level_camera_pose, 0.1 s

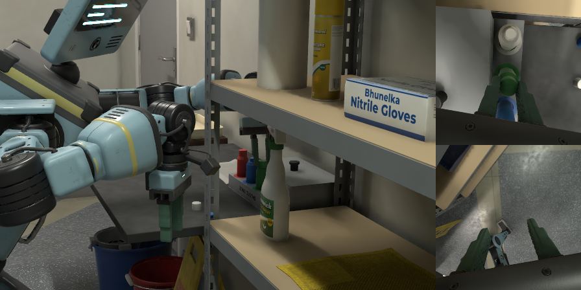R -83 440 1219, 1 100 0, -25 0 -97, 55. L 125 454 1805, 5 97 -23, -98 1 -18, 24. Base. Camera 576, 0 22 98, 100 -1 0
R479610555501600500475500403055 L531613701505597477402501482024 B500500500

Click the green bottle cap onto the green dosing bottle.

L531617701504597478402500482000
